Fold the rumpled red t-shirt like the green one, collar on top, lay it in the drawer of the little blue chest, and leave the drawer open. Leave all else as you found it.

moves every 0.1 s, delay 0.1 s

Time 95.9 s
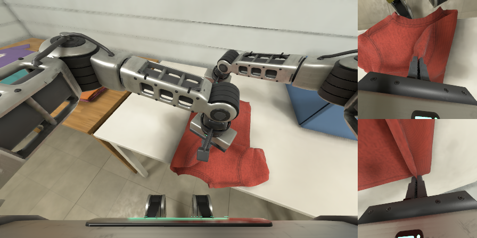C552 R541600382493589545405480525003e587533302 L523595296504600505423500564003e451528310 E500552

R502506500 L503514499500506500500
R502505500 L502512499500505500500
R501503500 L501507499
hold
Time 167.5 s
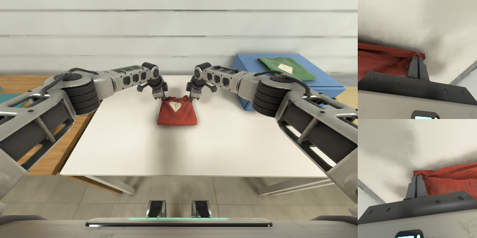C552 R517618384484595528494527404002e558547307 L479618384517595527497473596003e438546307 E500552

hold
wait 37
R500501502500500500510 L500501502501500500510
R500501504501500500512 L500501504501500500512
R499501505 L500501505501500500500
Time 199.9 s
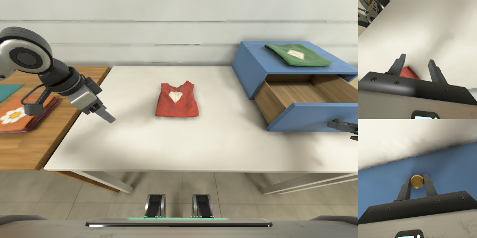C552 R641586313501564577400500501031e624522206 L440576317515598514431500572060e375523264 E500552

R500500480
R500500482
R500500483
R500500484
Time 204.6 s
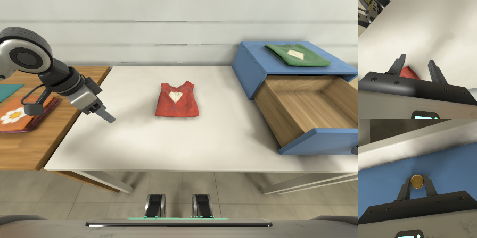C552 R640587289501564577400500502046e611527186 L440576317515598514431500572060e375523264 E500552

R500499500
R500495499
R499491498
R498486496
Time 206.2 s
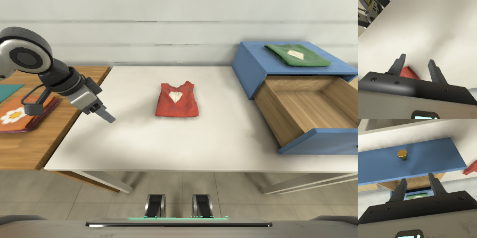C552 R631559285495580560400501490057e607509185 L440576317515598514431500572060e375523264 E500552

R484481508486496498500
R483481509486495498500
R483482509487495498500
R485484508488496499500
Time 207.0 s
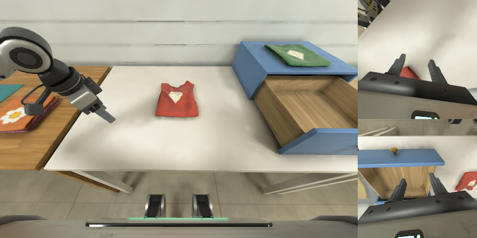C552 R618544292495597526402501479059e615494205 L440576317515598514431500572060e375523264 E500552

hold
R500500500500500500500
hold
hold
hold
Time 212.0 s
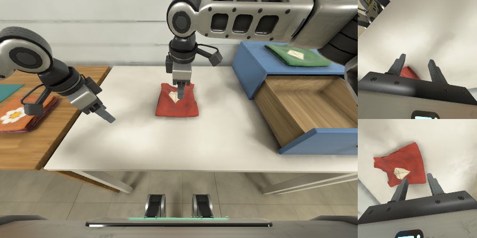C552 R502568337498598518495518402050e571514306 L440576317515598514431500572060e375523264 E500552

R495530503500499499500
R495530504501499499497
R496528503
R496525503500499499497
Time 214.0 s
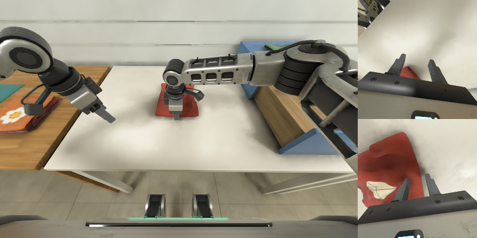C552 R497602339500599512498512401040e563531309 L440576317515598514431500572060e375523264 E500552

R500505501
R500504500
R500502500
hold
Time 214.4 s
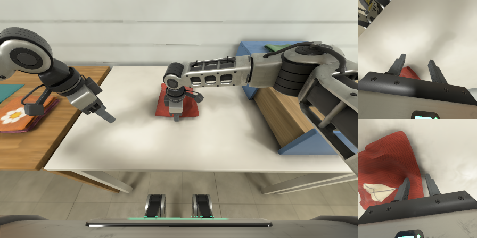C552 R497604339500599512498512401040e563532309 L440576317515598514431500572060e375523264 E500552

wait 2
R500500501501500500497
R500500503502500500492
R500500503502500500500
R500500503502500500496
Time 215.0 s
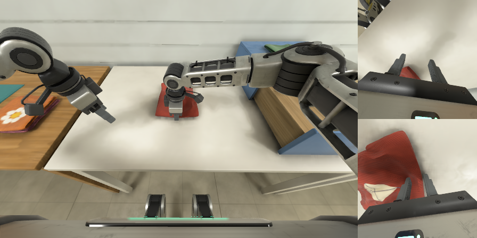C552 R497604340500599514498514401032e563532309 L440576317515598514431500572060e375523264 E500552

R500500503502500500500
R500501503503500500495
R500501503503500500500
R500500502503500500496
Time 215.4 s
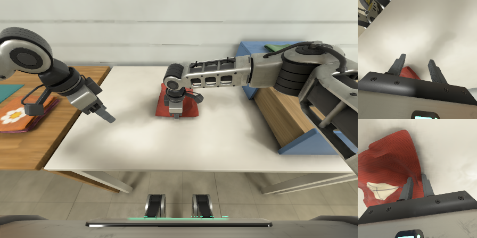C552 R497604341500598517498517402023e563531309 L440576317515598514431500572060e375523264 E500552

R500500502504500500500
R500500503505500500495
R500500503507500500500
R500500503508500500495
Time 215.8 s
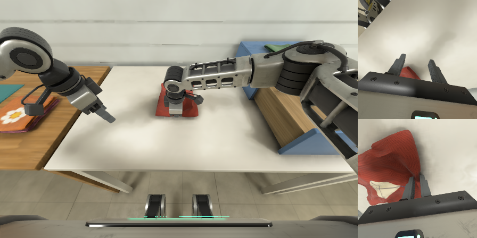C552 R497604342500597523498523403015e563531309 L440576317515598514431500572060e375523264 E500552

R500500503510500500500
R500501503511500500497
R500500502508500500500
R500500502504500500500
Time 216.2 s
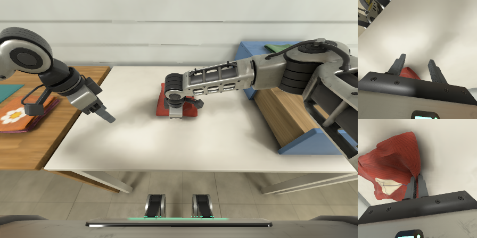C552 R497604343500593537498537407007e564530309 L440576317515598514431500572060e375523264 E500552

hold
hold
hold
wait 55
R500495500
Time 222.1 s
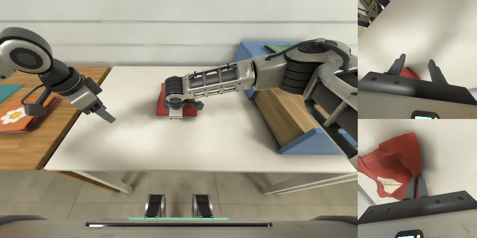C552 R497604344500591541498541409006e564530309 L440576317515598514431500572060e375523264 E500552

R500489499
R500483499501500499500e502488501
R500480499e501485500 Le500500500
R500477498e504484499
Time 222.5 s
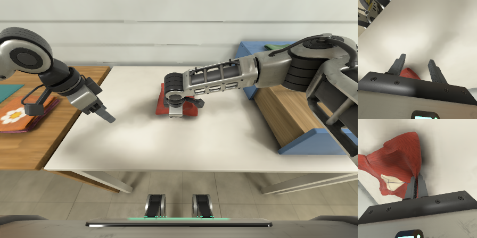C552 R498600344501591541498541409006e565528309 L440576317515598514431500572060e375523264 E500552

R500476498
R500475498501500500500
R500475498
R501473498
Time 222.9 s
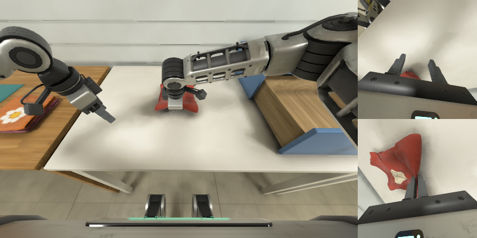C552 R497589343501591542498542409006e566521308 L440576317515598514431500572060e375523264 E500552

R503470497501500500500
R504466496
R505463495501500500500e508477494
R506462495501500500500
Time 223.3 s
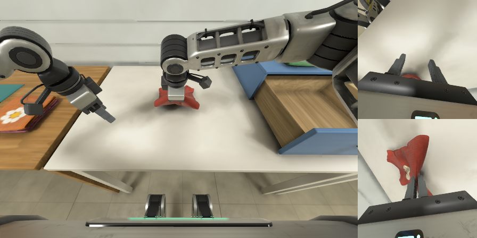C552 R499576341501590543498543410006e568515307 L440576317515598514431500572060e375523264 E500552

R506461495501500500500
R506462495501500500500
R506462495
R507463495501500500500
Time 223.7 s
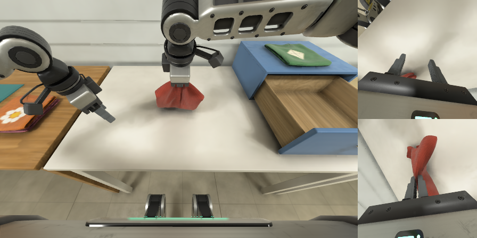C552 R501559339501590544498544410006e572505304 L440575317515598514431500572060e375523264 E500552

R507465496502500500500
R506468496
R505471496e503485493
R504475497e502486493
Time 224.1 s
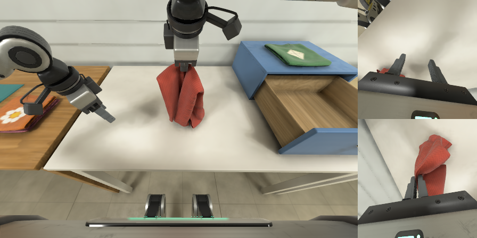C552 R504544337500589546499546411006e575499301 L440575317515598514431500572060e375523264 E500552

R503481498501500500500
R502490499
hold
R500500500
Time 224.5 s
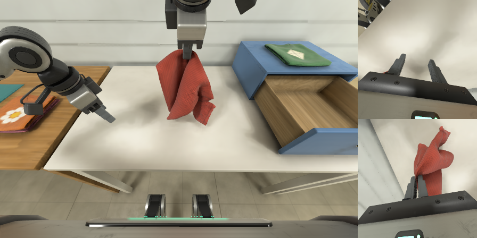C552 R505535336500588547499547412006e576494298 L440576317515598514431500572060e375523264 E500552

hold
hold
hold
hold
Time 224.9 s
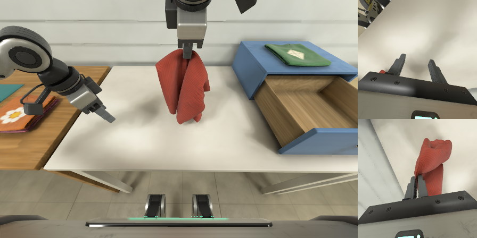C552 R505535336501588547499547412006e576494298 L440575317515598514431500572060e375523264 E500552

hold
hold
hold
hold
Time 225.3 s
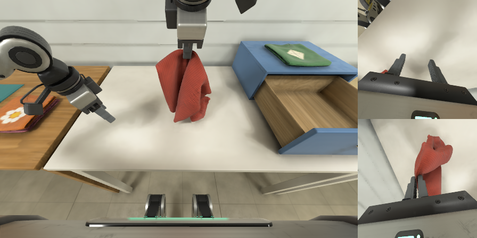C552 R505535336501588547499547412006e576494298 L440575317515598514431500572060e375523264 E500552

hold
hold
hold
hold
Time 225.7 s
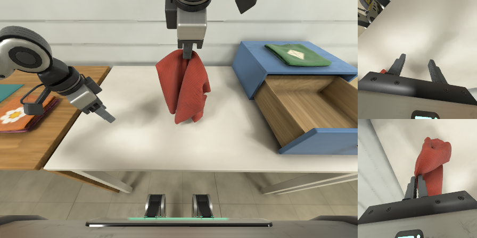C552 R505535336501588547499547412006e576494298 L440576317515598514431500572060e375523264 E500552

hold
hold
hold
hold
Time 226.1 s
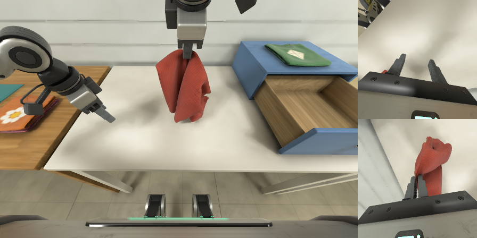C552 R505535336501588547499547412006e576494298 L440576317515598514431500572060e375523264 E500552

hold
hold
hold
hold
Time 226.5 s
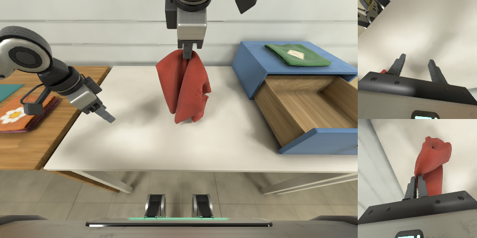C552 R505535336501588547499547412006e576494298 L440576317515598514431500572060e375523264 E500552

hold
hold
hold
hold
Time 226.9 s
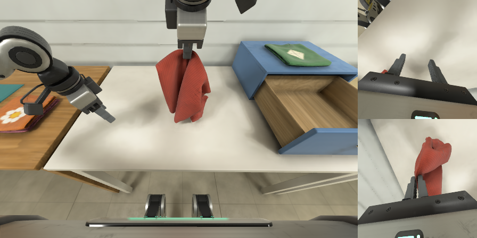C552 R505535336501588547499547412006e576494298 L440576317515598514431500572060e375523264 E500552

hold
hold
hold
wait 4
R505500508501500500500
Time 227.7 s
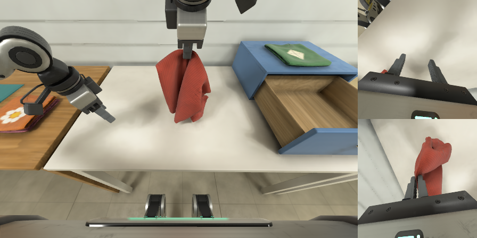C552 R505535336501588547499547412006e576494298 L440576317515598514431500572060e375523264 E500552

R510500518
R515501527502500500500
R517501532503500500500
R519501536503500500500
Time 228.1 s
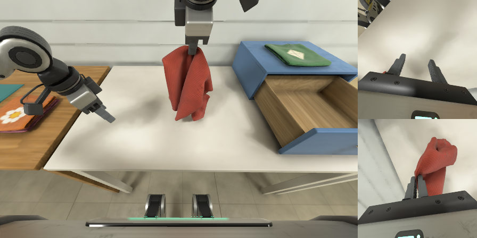C552 R510536345501587549499549413006e578496298 L440576317515598514431500572060e375523264 E500552

R521501538503501500500
R522502539503500500500e507506500
R522502539503500500500e505505500
R521501537504500500500
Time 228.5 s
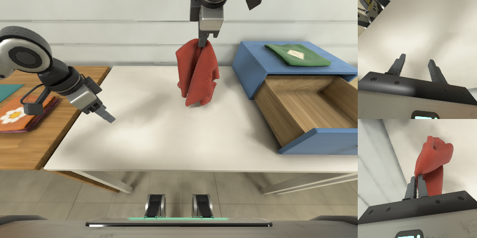C552 R519537361501585552499552415006e582500299 L440576317515598514431500572060e375523264 E500552

R519502534
R516502528502500500500
R513503520502500500500
R508507507502500500500
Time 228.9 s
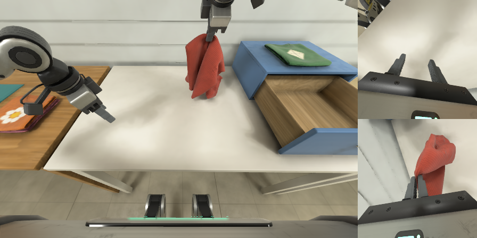C552 R527537375501584555499555416006e582503300 L440575317515598514431500572060e375523264 E500552

R504513494
R502517486
R502519484
R502521483
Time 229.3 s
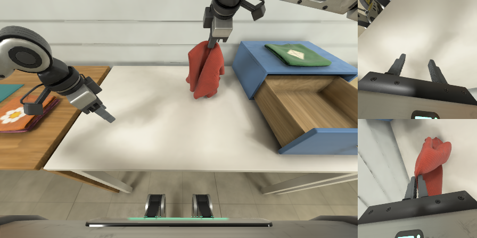C552 R529543372501583556499556417006e586506299 L440575317515598514431500572060e375523264 E500552

R501522482e511504496
R500521480
R500520479499500500500
R500521478
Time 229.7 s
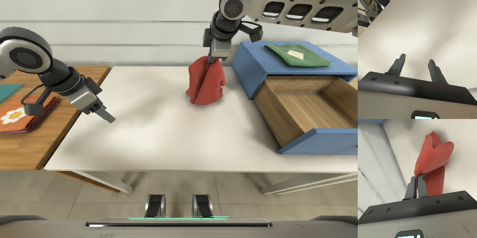C552 R530553364501583556499556417006e591509297 L440576317515598514431500572060e375523264 E500552

R500521477498500500500
R500521476
R500522476
R500523477498500500500
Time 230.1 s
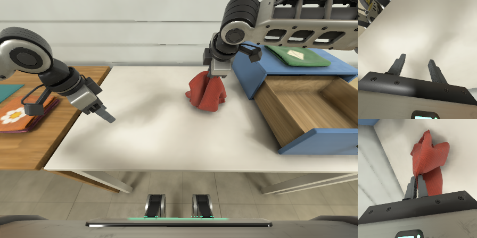C552 R530562354501584555498555416006e595512296 L440576317515598514431500572060e375523264 E500552

R499522478
R499523478498500500500e503506499
R500525478498500500500e503507499
R500526479497500500500e502509500
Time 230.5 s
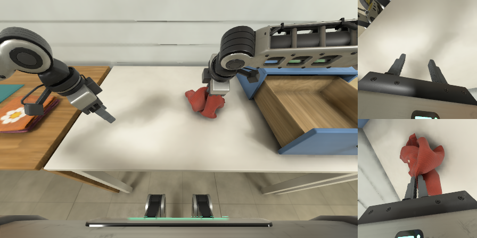C552 R529572344501585552498552415006e597516295 L440576317515598514431500572060e375523264 E500552

R500527479497500500500
R500527480497500500500
R500526480497500500500
R500525481
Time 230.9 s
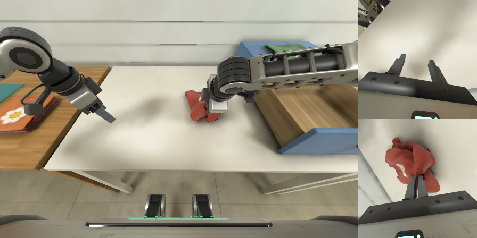C552 R529584335501587549498549413006e598520295 L440576317515598514431500572060e375523264 E500552

R500524482498500500500
R499522484498500500500
R499519486498500500500
R500517486498500500500
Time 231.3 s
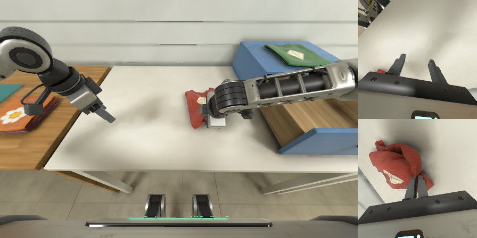C552 R529594328501588547498547412006e598526296 L440576317515598514431500572060e375523264 E500552

R500517487498500500500
R500514489
R499511492499500500500
R500506495
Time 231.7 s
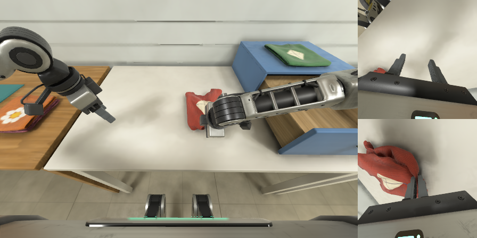C552 R529601323501589545498545411006e598530296 L440576317515598514431500572060e375523264 E500552

R500503498499500500500e499498501
hold
hold
hold
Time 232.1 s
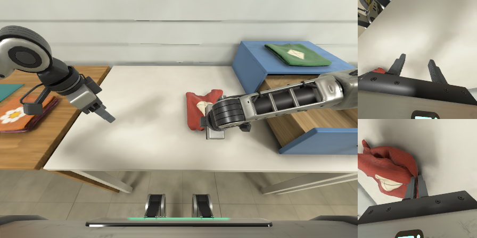C552 R529601322501590544498544410006e597530296 L440575317515598514431500572060e375523264 E500552

R500500499500500500503
R500500497500500500513
R500501495 L500501500
R500501495500500500509
R500500495
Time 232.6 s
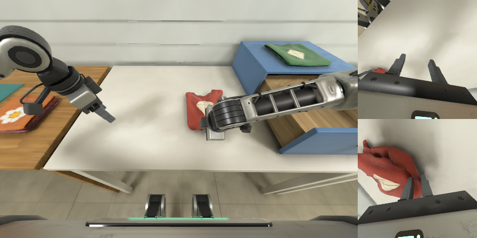C552 R529601320501590544498544410019e597531296 L440575317515598514431500572060e375523264 E500552

R500499494499500500503 L501500500
R501495494 L506500501500501500500
R501489495498500501503 L511500502500503500497
R502484495496500502500 L516500502500504500500
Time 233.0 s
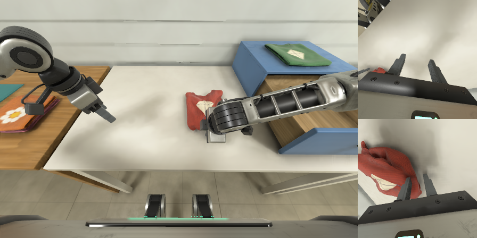C552 R529601318501590543498543410031e598530296 L441576317516598514431500572060e376523265 E500552

R502480495495500503503 L519499502500505500500
R503478495495499503500 L522499503500505499500
R503478495495499502503 L524500503500506499497
R503479496495500503500 L526500504501507499500e514494521
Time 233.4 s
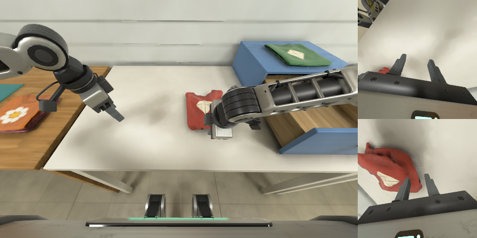C552 R530592316497593537497537407037e602526293 L449575318517598513436501577057e379522272 E500552

R505481497495501503500 L527499504501507500500
R510485500494503504500 L528498504500507500500
R515489503494505504500 L529499504500507499497
R521490505494506505500 L530499504501507499500
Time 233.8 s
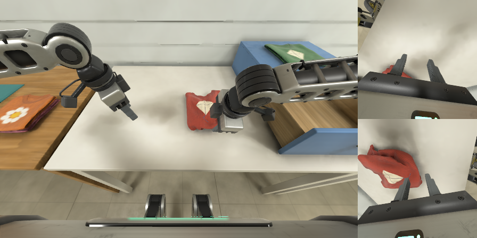C552 R533584314493595530494529405040e607522288 L461575320518598512445500583054e386520282 E500552

R524490506493507505500 L529499504501507499500
R527490507493508506500 L529499504500507499500
R528490508493508506503 L528499504500507499496
R529491508493507506500e515498476 L526499503501507500500
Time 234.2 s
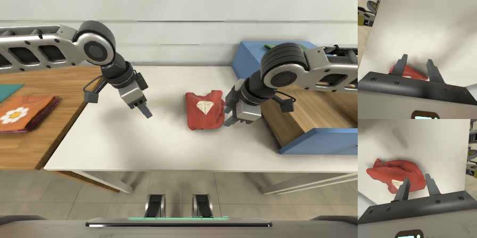C552 R543580317488597521482519403040e616522278 L474575322521597510454501589051e395520291 E500552

R528491508493507506500 L524499503501506500500
R526492508494507505500 L522500503500506499500
R523493508494507504500 L520500503500505499497e516497510
R519494506495505504500 L516499502500504500500
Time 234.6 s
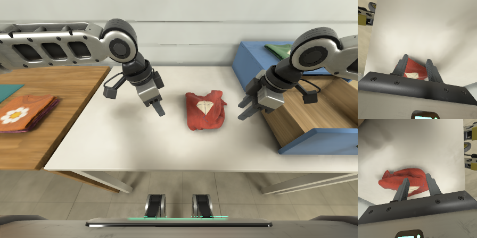C552 R555576320481597513470507405043e621522268 L484575323522597509463500593047e403520297 E500552

R516496504496504503500 L513499502500503500500
R509498502 L508499501
hold
hold
